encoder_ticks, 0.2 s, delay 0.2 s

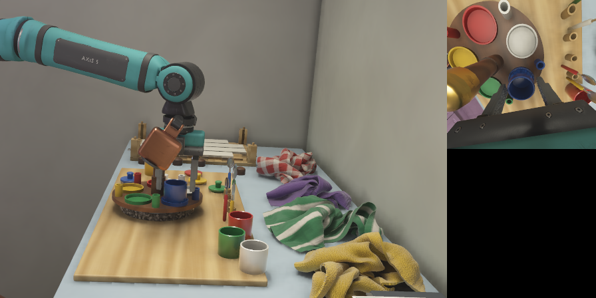R joints 15 8 92 0 80 75, 718 -171 90, 0 0 -100, 100 0 0, 61. Camera 797 -1296 428, 2 98 -22, 100 0 7
2214,2139,3089,2048,2963,2906,61

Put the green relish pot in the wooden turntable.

2219,2144,3059,2048,2988,2901,61
